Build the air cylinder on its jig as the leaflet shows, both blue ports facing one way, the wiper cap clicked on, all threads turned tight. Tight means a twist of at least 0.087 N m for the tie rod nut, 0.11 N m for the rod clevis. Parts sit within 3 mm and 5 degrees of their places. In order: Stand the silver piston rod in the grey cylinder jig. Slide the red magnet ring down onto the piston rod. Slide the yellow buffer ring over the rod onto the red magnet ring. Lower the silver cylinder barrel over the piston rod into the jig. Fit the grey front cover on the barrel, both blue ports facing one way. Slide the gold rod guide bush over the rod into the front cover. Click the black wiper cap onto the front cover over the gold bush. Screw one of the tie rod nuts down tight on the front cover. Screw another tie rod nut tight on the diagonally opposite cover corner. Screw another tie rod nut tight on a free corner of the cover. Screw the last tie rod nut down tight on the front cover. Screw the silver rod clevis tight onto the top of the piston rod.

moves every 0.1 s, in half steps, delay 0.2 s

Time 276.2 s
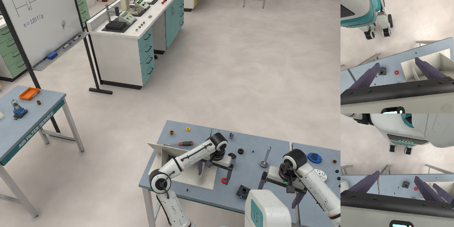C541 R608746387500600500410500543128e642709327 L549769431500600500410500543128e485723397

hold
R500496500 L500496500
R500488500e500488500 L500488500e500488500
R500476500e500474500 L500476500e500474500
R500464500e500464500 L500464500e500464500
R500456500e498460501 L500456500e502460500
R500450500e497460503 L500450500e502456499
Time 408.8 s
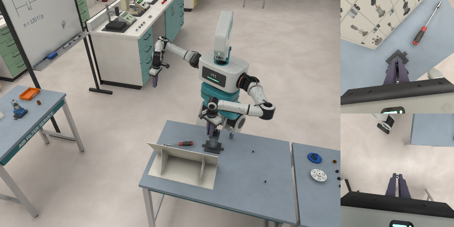C541 R465776646488599506462500407009e481720716 L559800536500600500446500584010e632733516

L502500509500608500510
L501500506500566500504
L500500502500514500500
L499500498502454500500
L499500494502406500500e504492501
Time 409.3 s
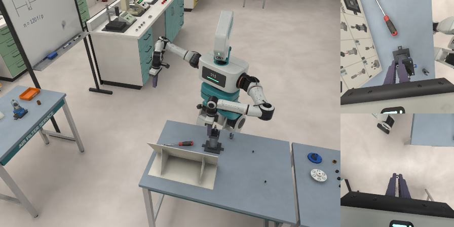C541 R465776646488599506462500407009e481720716 L559800538500600499537500593010e631734516

L502500490500386500500
L502500490500384500500
L504500491500384500500
L506498493500384500500
L507498496500384500500e508488502
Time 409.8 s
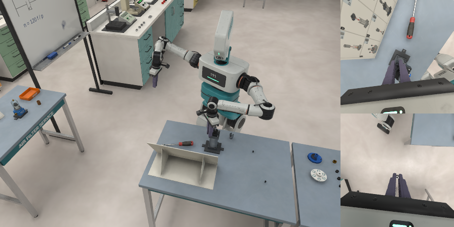C541 R465776646488599506462500407009e481720716 L559800537500600500459500591014e632733516

L507500496500392500486
L505500497500434500500
L500500500500486500500
L495500503500546500500
L493500503500594500500
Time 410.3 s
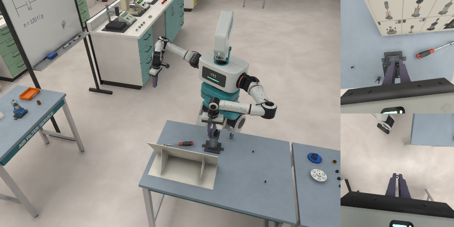C541 R465776646488599506462500407009e481720716 L561800535500600500402500519014e634732517

L495500505500614500500
L494500507498616500500e490500500
L496500507498616500500e492498500
L498500510500616500500e498500500
L500500510500616500500
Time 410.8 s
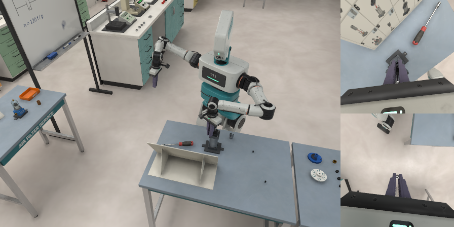C541 R465776646488599506462500407009e481720716 L559800536500600500446500584010e632733516

L502500509500608500510
L501500506500566500504
L501500502
L500500500500502500500
hold
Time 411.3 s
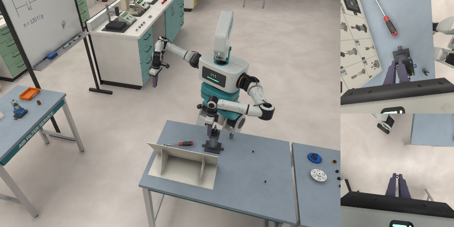C541 R465776646488599506462500407009e481720716 L559800538500600500538500593016e631734516

hold
hold
hold
hold
L501500496500450500500
L499500494500400500500
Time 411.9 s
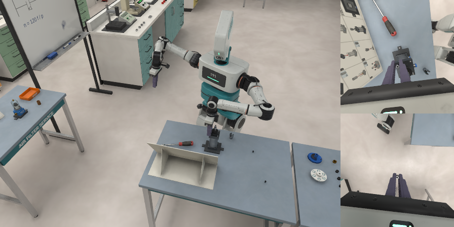C541 R465776646488599506462500407009e481720716 L559800538500600500538500592014e631734516

L500500492500386500500e502492500
L502500490500386500500e504490501
L504500491500384500500e508496500
L506500493502384500500e506496501
L505500495500384500500
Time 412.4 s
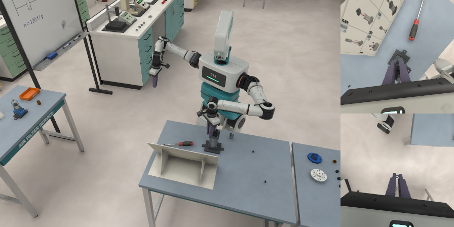C541 R465776646488599506462500407009e481720716 L560800536500600500449500586014e632733516

L507500496500392500486
L505500497500434500500
L502500500500486500500
L496500501500546500500
L495500505500594500500
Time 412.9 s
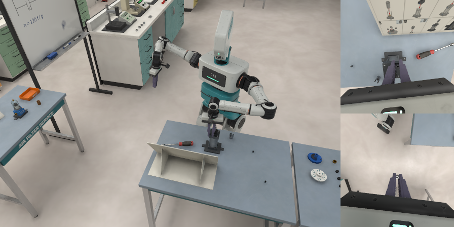C541 R465776646488599506462500407009e481720716 L561800535500600500402500519010e634732517

L494500507500614500500e492498500
L494500507500616500500
L498500508500616500500
L500500508500616500500
L502500509500616500500
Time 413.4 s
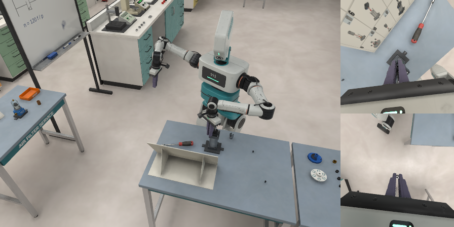C541 R465776646488599506462500407009e481720716 L559800537500600500466500594009e632733516

L502500509500608500510e500498500
L503500505500568500505
L502500500500514500500
L501500496500452500500
L502500492500406500500
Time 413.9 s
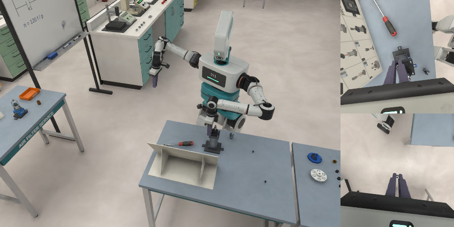C541 R465776646488599506462500407009e481720716 L559800538500600500538500593009e631734516

L500500492500388500500
L502500492500384500500
L504500493500384500500e506490501
L506500493500384500500
L506498493500384500500
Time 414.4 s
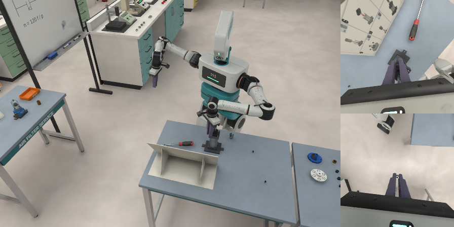C541 R465776646488599506462500407009e481720716 L560801536500600500449500586014e632734516

L507500496500392500486
L505500497500434500500
L500500500500486500500
L495500503500546500500
L495500503500594500500e492500500
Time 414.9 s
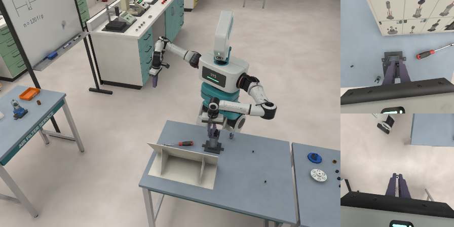C541 R465776646488599506462500407009e481720716 L561800535500600500402500519014e634733517

L495500505500614500500
L496500507500616500500
L498500508500616500500e498502500
L500500510500616500500e494500501
L502500509500616500500e500500500
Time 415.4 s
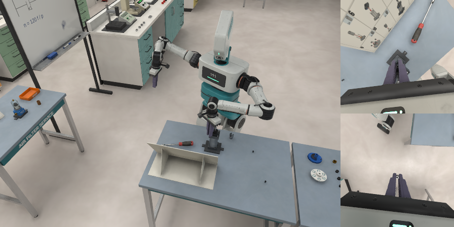C541 R465776646488599506462500407009e481720716 L559800536500600500456500590010e632733516

L502500509500608500510
L503500505500566498504
L501500502500522498500
L502500500
L502500500500500500500
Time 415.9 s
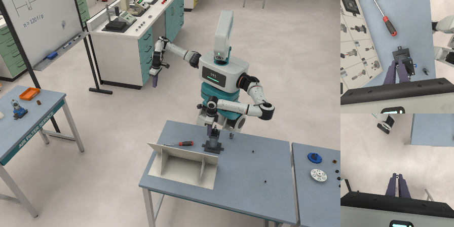C541 R465776646488599506462500407009e481720716 L559800538500600500538500592018e631734516

hold
hold
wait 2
L499500496500450500500
L498500491500400500500
L500500492500386500500
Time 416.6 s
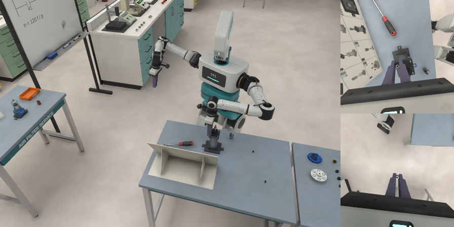C541 R465776646488599506462500407009e481720716 L559800538500600500533500594014e631734516

L502500492500384500500e504492501
L504500491500384500500e506490501
L504498491500384500500e510494500
L505500495500384500500e510494500
L507500497500392500486
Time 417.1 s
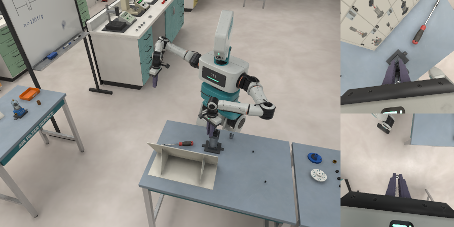C541 R465776646488599506462500407009e481720716 L560800536500600500431500573014e632733517

L505500497500434500500
L500500498500486500500
L496500501500546500500
L495500505500594500500
L494500507500614500500
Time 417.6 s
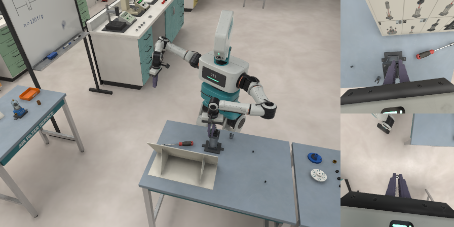C541 R465776646488599506462500407009e481720716 L561800535500600500403500525010e634732517

L494500507500616500500
L498500508500616500500e494496501
L500500508500616500500
L502500509500616500500
L502500509500608500510
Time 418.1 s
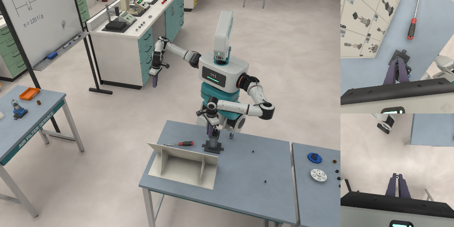C541 R465776646488599506462500407009e481720716 L559800537500600500476500597010e631733516

L503500505500566500504
L502500500500514500500
L501500496500454500500
L499500494500406500500
L498500491500388500500e502490500
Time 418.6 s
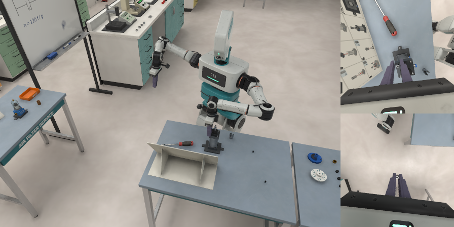C541 R465776646488599506462500407009e481720716 L559800538500600500531500595020e631734516

L500500492500384500500
L506500493500384500500
L508500494500384500500
L508498494500384500500
L507498496500392500486e508490502
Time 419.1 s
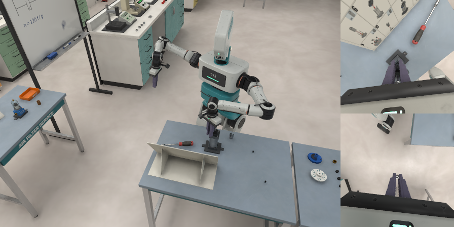C541 R465776646488599506462500407009e481720716 L560801536500600500431500573014e632733516

L505500497500434500500
L500500500500486500500
L495500503500546500500
L495500503500594500500
L495500505500614500500
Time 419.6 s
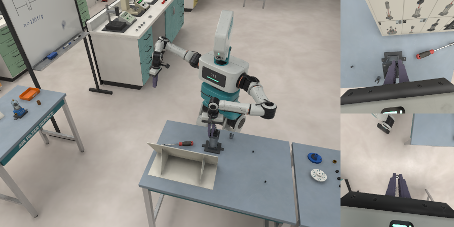C541 R465776646488599506462500407009e481720716 L561800535500600500403500525009e634732517

L494500507500616500500
L496500507500616500500e492498500
L498500508500616500500
L502500509498616500500
L502500509498608500510
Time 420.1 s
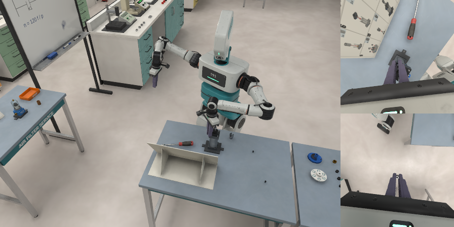C541 R465776646488599506462500407009e481720716 L559800537500600500476500597009e632733516

L503500505500566500505
L502500500500522500500
hold
hold
hold
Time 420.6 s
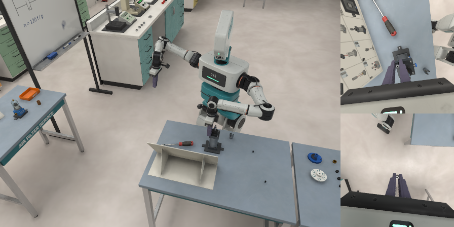C541 R465776646488599506462500407009e481720716 L559800538500600500539500592014e632734516

hold
L499500498500450500500
L499500494500400500500e502492500
L500500492500386500500
L502500490500384500500
L504500491500384500500
L506500493500384500500e506492501
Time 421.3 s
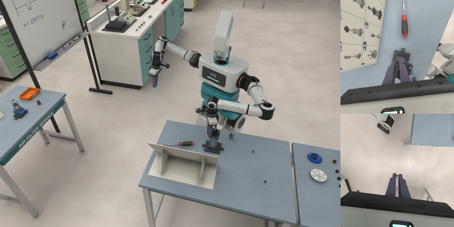C541 R465776646488599506462500407009e481720716 L559800537500600500480500598014e631733516

L507500496500384500500e512490501
L507498496500392500486
L505500497500434500500
L500500500500486500500
L495500503500546500500
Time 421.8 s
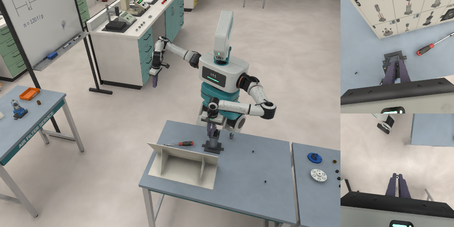C541 R465776646488599506462500407009e481720716 L561800535500600500402500521014e634732517

L493500504500594500500
L492500506500614500500e490502500
L494500507500616500500e492500500
L496500507500616500500e498498500
L498500510500616500500
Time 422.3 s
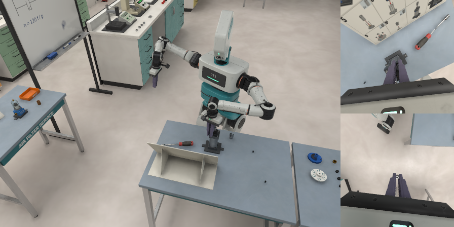C541 R465776646488599506462500407009e481720716 L560800536500600500429500570010e632733516

L500500508500616500500
L502500509500608500510
L503500505500566500504
L502500500500514500500
L501500496500454500500
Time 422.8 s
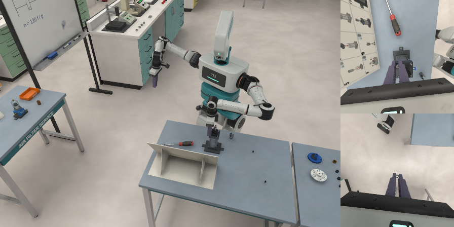C541 R465776646488599506462500407009e481720716 L559800538500600500529500596010e631734516

L499500494500406500500e502492500
L500500492500386500500
L500500492500384500500
L504500491502384500500
L506500491500384500500e510492500
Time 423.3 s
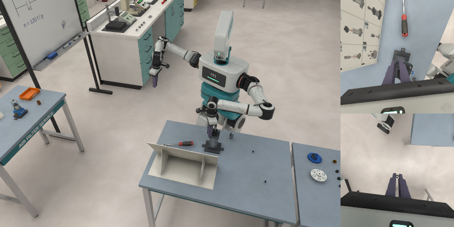C541 R465776646488599506462500407009e481720716 L559800537500600500480500598014e632733516

L507500496500384500500e508488502
L507498497500392500486
L505500497500434500500
L500500498500486500500
L496500501500546500500
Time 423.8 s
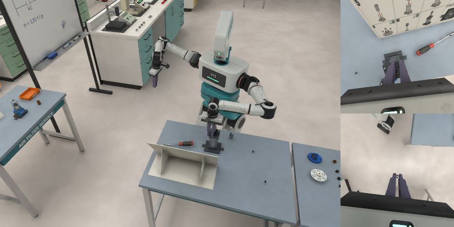C541 R465776646488599506462500407009e481720716 L561800535500600500404500527014e634732517

L495500505500594500500
L494500507500614500500
L494500507500616500500e490502500
L496500507500616500500e492500500
L498500508500616500500e498498500
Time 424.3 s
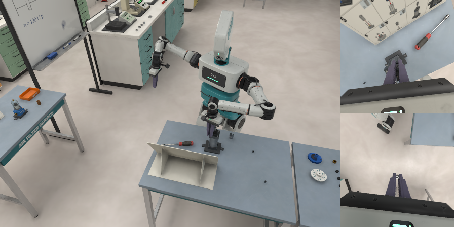C541 R465776646488599506462501407009e481720716 L560800536500600500429500570010e632733516

L500500508500616500500
L502500509500608500510
L503500505500566500504
L502500500500522500500
hold
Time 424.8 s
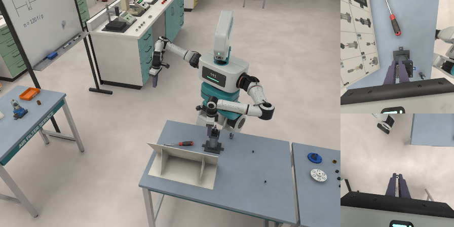C541 R465776646488599506462500407009e481720716 L559800538500600500529500596010e631734516

hold
L500500502
hold
hold
hold
L499500496500450500500
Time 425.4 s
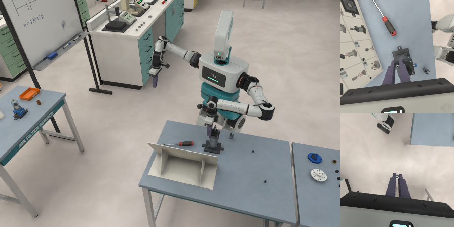C541 R465776646488599506462500407009e481720716 L559800538500600500538500592014e631734516

L498500491500402500500
L500500492500386500500
L502500492500384500500e504492501
L504500493500384500500e506488501
L506498493500384500500
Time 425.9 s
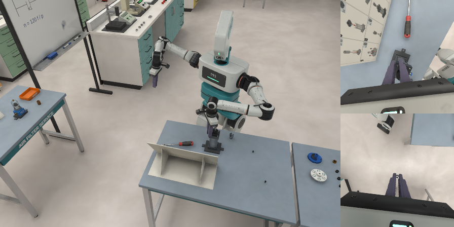C541 R465776646488599506462500407009e481720716 L559800537500600500469500595014e631734516

L508498494500384500500
L509500496500392500486
L504500499500434500500
L500500500500486500500
L496500501500546500500
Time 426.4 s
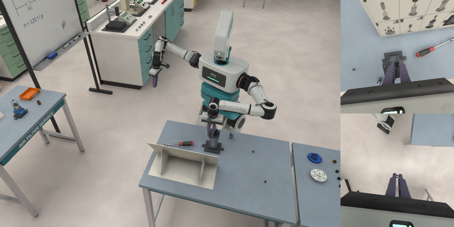C541 R465776646488599506462500407009e481720716 L561800535500600500402500522014e634732517

L493502503500594500500e492498500
L493502504498614500500
L494502507498616500500
L496502507500616500500
L498502510500616500500
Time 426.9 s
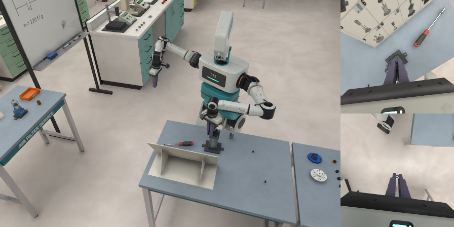C541 R465776646488599506462500407009e481720716 L560800536500600500437500578009e632732517

L500502510500616500500e498502500
L500502508500608500510e500498500
L501502506500566500505
L500502502500514500500
L499500498502452500500
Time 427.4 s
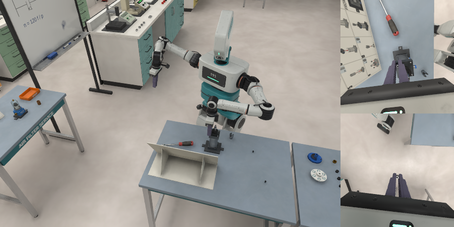C541 R465776646488599506462500407009e481720716 L559800538500600499535501594009e631733516

L499500494500404500500
L502500490500386500500
L502500490500384500500e504492501
L504498493500384500500e504492501
L506498493500384500500e510494500
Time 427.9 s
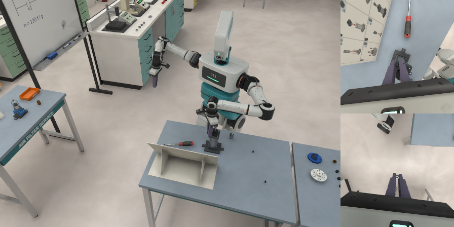C541 R465776646488599506462500407009e481720716 L559801537500600500469500595014e632734516

L508500494500384500500e510496500
L507500496500392500486e510496500
L504500499500434500500
L500500500500486500500
L496500501500548500500
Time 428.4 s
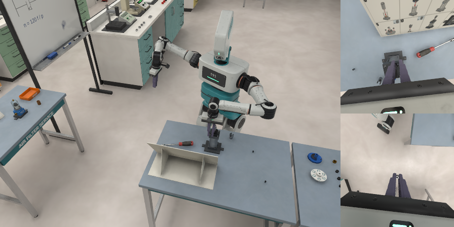C541 R465776646488599506462500407009e481720716 L561800535500600500402500521014e634732517

L493500503500594500500
L493500504500612500500
L494500507500616500500e492500500
L496500507500616500500e494496501
L498500510500616500500
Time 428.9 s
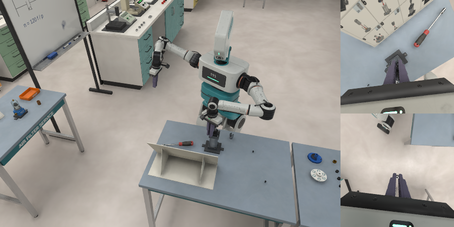C541 R465776646488599506462500407009e481720716 L560800536500600500437500577010e633733516

L500500510500616500500
L500500508500608500510
L501500506500566500504
L499500504500522500500
hold
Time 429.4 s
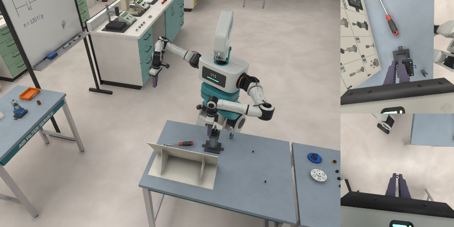C541 R465776646488599506462500407009e481720716 L559800538500600500535500594011e631734516

hold
hold
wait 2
L501500494500450500500
L500500490500402500500e504490501
L500500490500386500500
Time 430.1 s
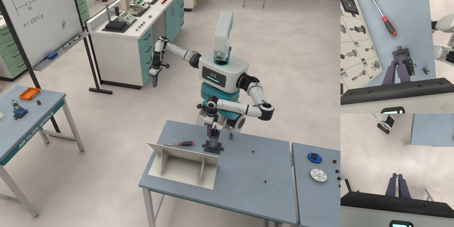C541 R465776646488599506462500407009e481720716 L559800538500600500533500594014e631734516

L502500490500384502500
L504500491500384500500
L506500493500384500500
L507500496500384500500e508490502
L507500496500392500486
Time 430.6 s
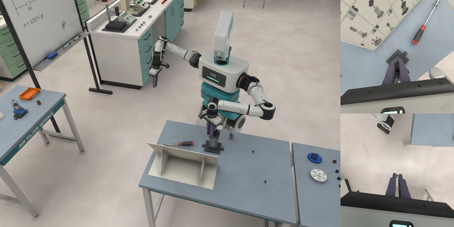C541 R465776646488599506462500407009e481720716 L560800536500600500431500573014e632733516

L505500497500434500500
L502500500500486500500
L500500502498546500500
L495500503500594500500
L495500505500616498500
